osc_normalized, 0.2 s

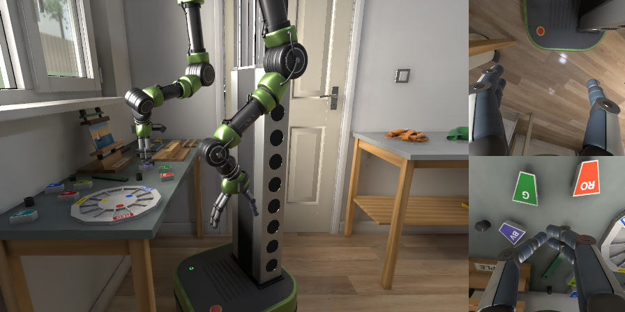R 298 -167 814, 1 1 -100, 25 97 1, 0, tips 0 -8 146, 12 8 147, -12 8 147. L 111 219 684, 0 0 -100, -100 5 0, 126, tips 0 75 145, 12 -74 147, -12 -74 147. Base. Camera 477 864 1089, -47 -84 -26, -87 49 -1

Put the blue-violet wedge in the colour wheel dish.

[0.000, 0.000, 0.000, 0.000, 0.000, 0.000, 0.48, 0.000, -0.118, -0.005, 0.000, 0.100, 0.000, 0.000, 0.100, 0.000, 0.000, 0.000, 0.000, 0.000, 0.000, 0.000, -1.00, 0.000, 0.000, 0.000, 0.000, 0.000, 0.000, 0.000, 0.000, 0.000, 0.000, 0.000, 0.000]
